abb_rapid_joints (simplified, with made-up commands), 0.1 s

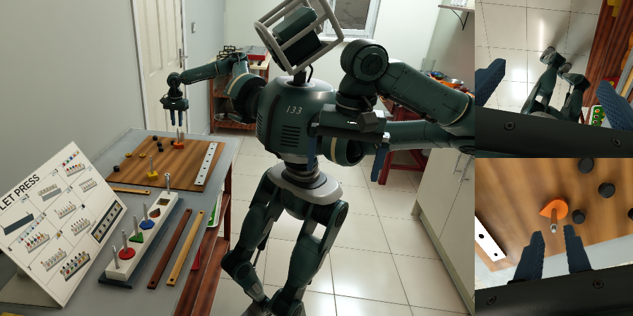R joints 74 135 -93 98 -80 74 -71, 70 -656 140, 1 1 -100, 53 -85 0, 25. L joints 157 66 -120 104 -57 115 -111, 336 350 424, 0 0 -100, 50 -86 0, 110. Torso joints 395. Base. Camera 874 621 740, -61 -64 -47, -74 68 3
T_ROB_R: MoveAbsJ [73.7,134.7,-92.8,98.0,-79.6,74.3,-70.6], v10, fine, tool0;
T_ROB_R: g_MoveTo 24.6;
T_ROB_L: MoveAbsJ [156.5,65.8,-120.1,104.0,-56.9,114.8,-111.2], v10, fine, tool0;
T_ROB_L: g_MoveTo 110.0;
Set_torso [394.7];
Set_base [0.0,0.0,0.0];

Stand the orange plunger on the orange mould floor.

T_ROB_R: MoveAbsJ [73.7,134.5,-93.3,97.8,-79.9,73.8,-70.7], v40, fine, tool0;
Set_base [-0.1,0.0,0.0];
